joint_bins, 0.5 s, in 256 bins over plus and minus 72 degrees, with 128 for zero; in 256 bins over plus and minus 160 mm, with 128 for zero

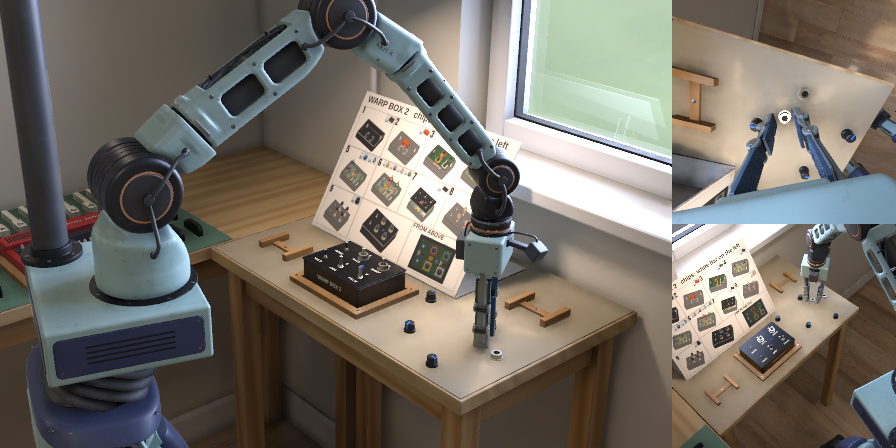R joints -6 51 -11 91 14 38 30, 577 -11 826, 1 1 -100, -67 -74 -1, 30. Torso joints 383. Base. Camera -163 -1256 1650, 33 85 -41, 93 -36 0

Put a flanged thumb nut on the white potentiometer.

128 128 128 128 128 128 128 16 128 128 128 128
